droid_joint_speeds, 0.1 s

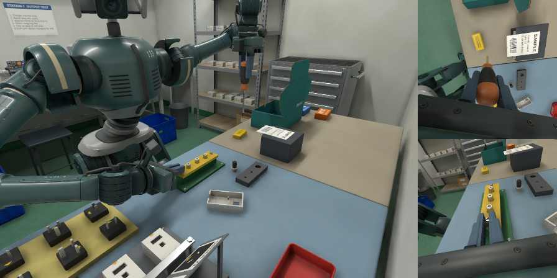R joints 46 56 -70 112 -48 45 -81, 350 -52 58, -14 94 -32, 99 15 -1, 8. L joints 138 70 -108 119 -62 106 120, 331 304 270, 0 -1 -100, 94 -34 0, 29. Torso joints 341. Base. Camera 775 -405 413, -59 68 -43, 76 65 -1

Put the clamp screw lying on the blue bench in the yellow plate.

[-0.01, -0.01, 0.00, -0.01, 0.00, 0.00, -0.01, 1.00, 0.00, 0.00, 0.00, 0.00, 0.00, 0.00, 0.00, 1.00, 0.000, 0.000, 0.000, 0.00]
